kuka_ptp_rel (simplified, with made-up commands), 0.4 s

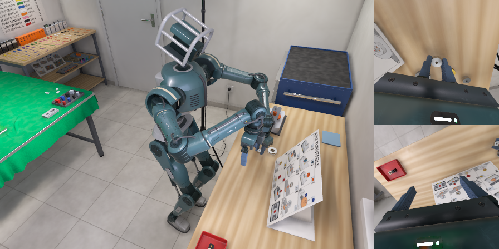R joints 90 44 -64 90 90 -116 46, 487 -252 316, 0 0 -100, 0 100 0, 110. L joints 76 25 -97 90 77 -78 134, 461 83 37, 0 1 -100, -92 39 1, 25. Torso joints 412. Base. Camera 669 -992 1037, -42 67 -61, 86 51 -3

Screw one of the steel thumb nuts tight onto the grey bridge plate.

R: PTP_REL {A1 -0.05, A2 0.04, A3 -0.01, A4 0.01, A5 -0.02, A6 0.05, A7 -0.04}
L: PTP_REL {A1 3.07, A2 13.30, A3 3.30, A4 8.99, A5 2.59, A6 -3.69, A7 9.35}
L: GRIP(14.1)
